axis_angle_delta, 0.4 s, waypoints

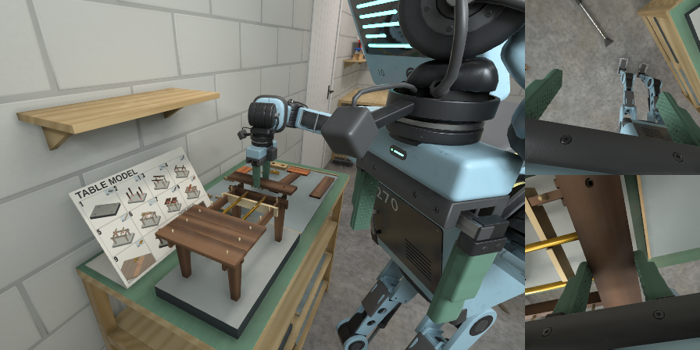R 396 -273 231, 0 0 -100, -66 -75 0, 49. L 400 318 440, 0 0 -100, 0 -100 0, 110. Base. Camera 573 490 621, -21 -88 -43, -97 22 1

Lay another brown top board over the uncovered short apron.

right position: 0.0 0.0 -0.8; gripper: 4.0
left position: 0.0 0.0 0.0; rotation: 0.68 -0.72 -0.17 0.1
